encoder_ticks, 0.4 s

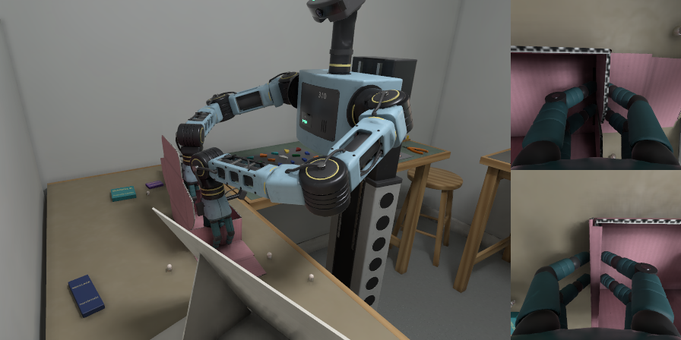R joints 70 34 -83 96 73 -88 -34, 468 -112 37, 0 0 -100, -10 100 0, 12, tips 19 -14 128, 19 14 128, -19 13 128, -19 -14 128. L joints 65 27 -80 91 71 -94 -23, 448 95 18, -10 7 -99, -9 99 8, 0, tips 19 9 131, 19 -5 129, -19 -5 128, -19 8 130. Torso joints 670. Base. Camera 658 822 521, -36 -86 -37, -92 39 1
2842,2432,1108,3139,2878,1052,1660,12,19,-14,128,19,14,128,-19,13,128,-19,-14,128,2791,2357,1135,3081,2859,974,1790,0,19,9,131,19,-5,129,-19,-5,128,-19,8,130,670,0,0,2048

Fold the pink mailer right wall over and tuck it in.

2843,2429,1108,3133,2880,1052,1656,32,19,-24,131,19,24,131,-19,25,130,-19,-24,131,2783,2352,1133,3057,2864,983,1772,0,19,-1,126,19,7,124,-19,8,123,-19,-9,123,669,0,0,2048
